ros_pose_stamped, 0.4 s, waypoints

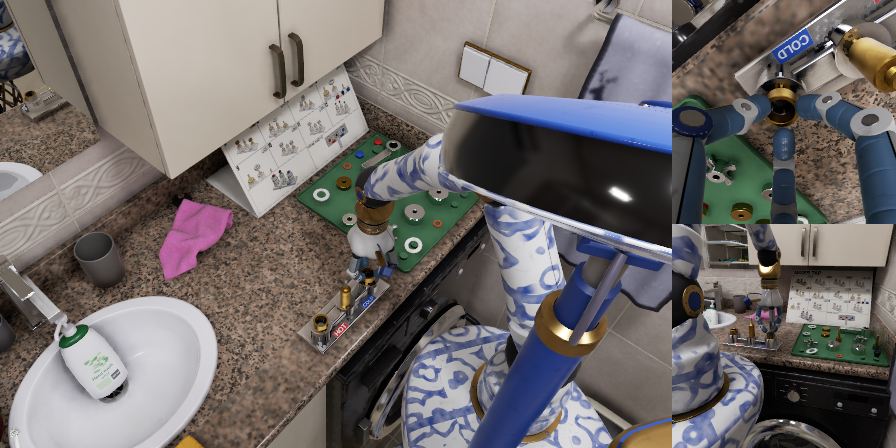R 395 172 74, 0 0 -100, 49 87 0, 23, tips 0 -20 147, 16 9 146, -17 10 147. Base. Camera -260 428 1071, 61 -17 -77, -26 -97 1
pose: {position: {x: 0.3951, y: 0.1719, z: 0.0738}, orientation: {x: -0.253, y: -0.967, z: -0.002, w: 0.002}}
gripper: {position: 0.0225}
thumb: {thumb_x: 0.0000, thumb_y: -0.0198, thumb_z: 0.1466}
index: {index_x: 0.0164, index_y: 0.0092, index_z: 0.1464}
middle: {middle_x: -0.0166, middle_y: 0.0096, middle_z: 0.1467}
base: {forward: 0.0000, left: 0.0000, turn_left: 0.000}

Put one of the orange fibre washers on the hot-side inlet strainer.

pose: {position: {x: 0.3987, y: 0.1651, z: 0.0947}, orientation: {x: -0.249, y: -0.969, z: -0.002, w: 0.001}}
gripper: {position: 0.0262}
thumb: {thumb_x: 0.0000, thumb_y: -0.0206, thumb_z: 0.1466}
index: {index_x: 0.0184, index_y: 0.0102, index_z: 0.1464}
middle: {middle_x: -0.0186, middle_y: 0.0106, middle_z: 0.1467}
